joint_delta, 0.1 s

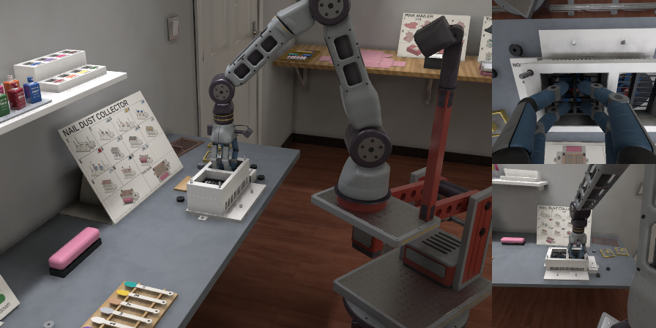R joints 39 14 121 0 46 -73, 651 -268 867, -2 1 -100, 83 56 -1, 13, tips 19 -15 147, 18 14 146, -18 17 147, -18 -15 147. Torso joints 276. Base. Camera 1489 954 1530, -55 -73 -40, -80 60 0

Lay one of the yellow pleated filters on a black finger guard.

R520470475500545475502t500499500i500502500m500501500r500499500 B500500500
